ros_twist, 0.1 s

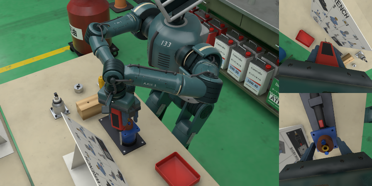R 366 137 124, -1 0 -100, -100 1 1, 68. L 488 299 372, -3 -1 -100, 49 -87 0, 42. Base. Camera 808 954 1163, -39 -62 -68, -85 53 -1

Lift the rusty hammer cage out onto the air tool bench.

right_twist: {linear: {x: 0.000, y: 0.000, z: 0.000}, angular: {x: 0.00, y: 0.00, z: 0.00}}
right_gripper: {position: 0.034}
left_twist: {linear: {x: 0.000, y: 0.000, z: 0.000}, angular: {x: 0.00, y: 0.00, z: 0.00}}
left_gripper: {position: 0.027}
cmd_vel: {linear: {x: 0.000, y: 0.000}, angular: {z: 0.00}}
